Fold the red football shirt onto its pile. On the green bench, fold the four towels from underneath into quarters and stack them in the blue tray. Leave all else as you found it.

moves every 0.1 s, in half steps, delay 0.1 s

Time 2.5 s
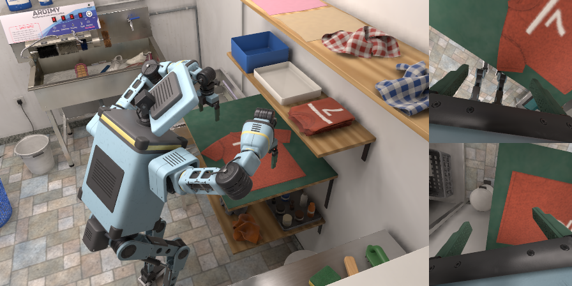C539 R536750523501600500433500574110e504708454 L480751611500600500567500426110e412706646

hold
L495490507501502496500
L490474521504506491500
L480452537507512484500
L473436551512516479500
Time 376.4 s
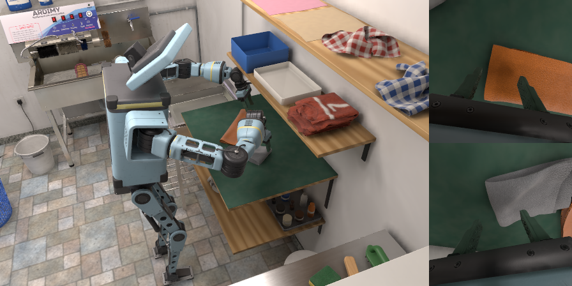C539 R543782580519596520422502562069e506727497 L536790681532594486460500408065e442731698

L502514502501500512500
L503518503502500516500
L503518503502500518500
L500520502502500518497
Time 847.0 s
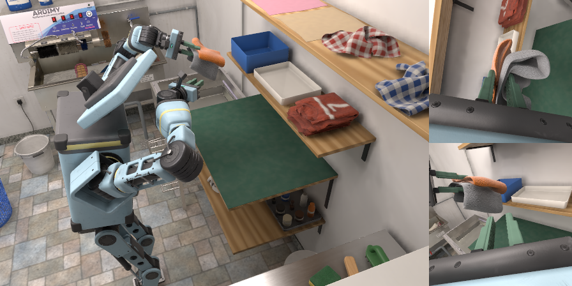C539 R476674559549513586587500450021e467668437 L475662601593536497464593488020e382680655

B506506500
B506506500
B507507500
B507507499
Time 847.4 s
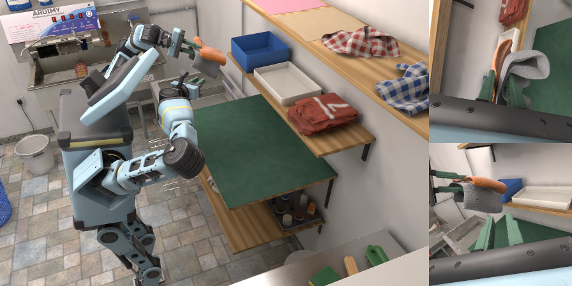C539 R477674563549513586587500450021e468668440 L477662605593536497464592488020e384680658

B507507499
B507507500
L500498500502500498500 B507507500
L500500500 B507507500
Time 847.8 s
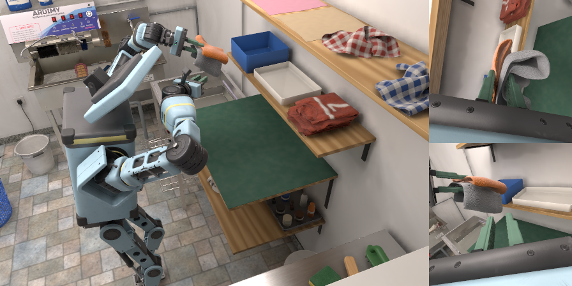C539 R479674566550513586587500450021e470668444 L479662608593536497464592488020e386680662

L500500500500500498497 B507507500
L500500500500500498497 B506506500
B505505500
L500498498502500500497 B504504500
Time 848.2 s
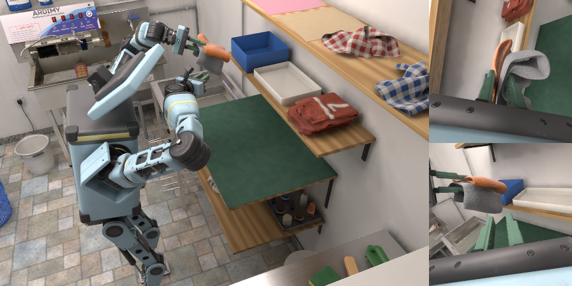C539 R481674570550513586587500450021e472668448 L481662612593536497464593488020e388680666

L498498498 B503503500
L500500500500500498497 B502502500
L500500500500500498497
L500498500500500500497
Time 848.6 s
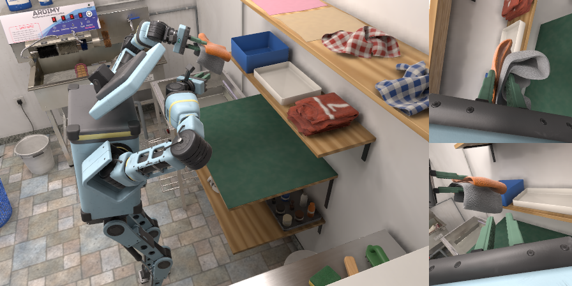C539 R482674571550513586587500450021e473668450 L482662614593536497464593488020e389680668

L498498498500500500497 B501501500
B502503500
L500500502 B503504500
B504504500
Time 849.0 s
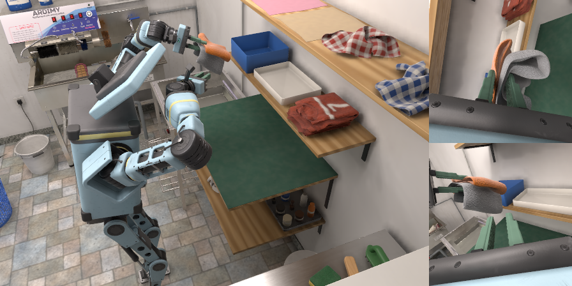C539 R482674572550513586587500450021e473668450 L482662614593536497464592488020e389680668

L502500502502500498500 B505505500
L502498498 B506506499
R500500500 L500500498500500498497 B507506499
B507507500
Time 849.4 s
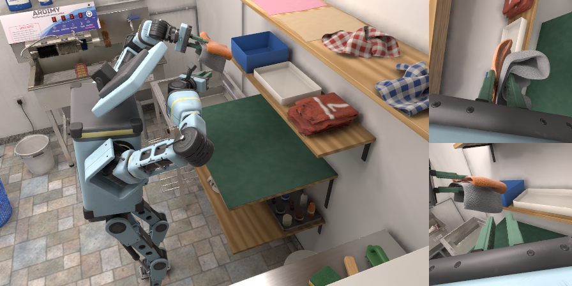C539 R484674575550513586587500450021e474668453 L484662617593536497464593489020e391680671

L500500502500500500497 B507507500
B507507500
B507507500
L500498498502500498500 B507507500
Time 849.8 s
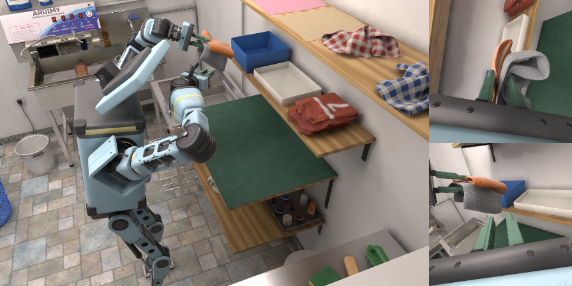C539 R486674579550513586587500450021e477668457 L486662621593536497464592488020e393680675

B507507500
B507506500
L500500502500500500497 B506506500
B505505500
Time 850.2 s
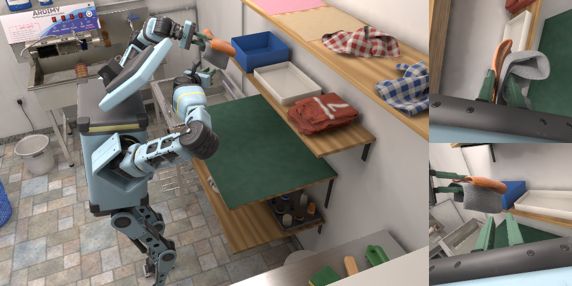C539 R488674583550513586587500450021e479668460 L488662625593536497464593489020e395680678

B503504500
B502503500
B502502499
hold
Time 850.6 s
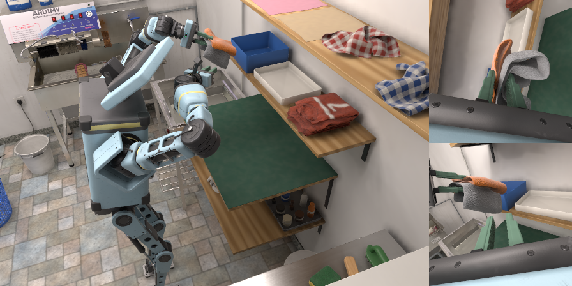C539 R489674584550513586587500450021e480668462 L489662627593536497464592489020e396680681

hold
B501501501
B502502500
B504504500
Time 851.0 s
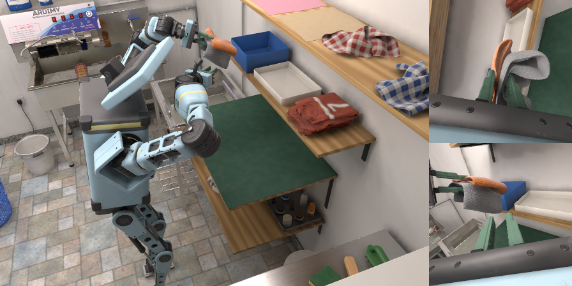C539 R489674585550513586587500450021e480668463 L489662627593536497464592489020e396680681

B505505500
L502500502 B505505500
B506506500
B506506500
